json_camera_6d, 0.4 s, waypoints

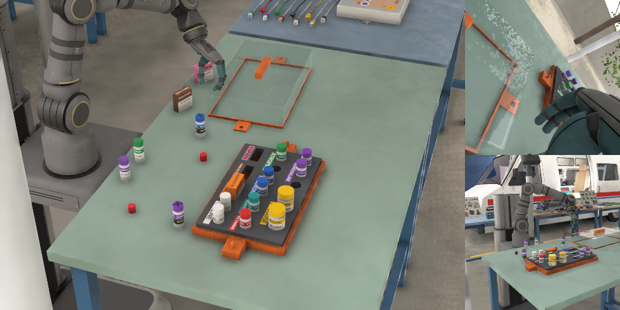R -58 -187 2015, -11 90 43, 78 35 -52, 38, tips 12 14 105, 18 65 106, 3 65 105. Camera 1120, -1 -82 -58
{"arm": {"position": [-0.058, -0.187, 2.015], "rotation": [0.613, -0.276, 0.741, 0.782, 0.347, -0.518], "gripper": 0.038, "thumb": [0.012, 0.014, 0.105], "index": [0.018, 0.065, 0.106], "middle": [0.003, 0.065, 0.105]}}

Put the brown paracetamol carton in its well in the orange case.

{"arm": {"position": [-0.131, -0.199, 2.072], "rotation": [0.630, -0.216, 0.746, 0.760, 0.373, -0.533], "gripper": 0.039, "thumb": [0.012, 0.014, 0.105], "index": [0.018, 0.065, 0.106], "middle": [0.003, 0.065, 0.105]}}
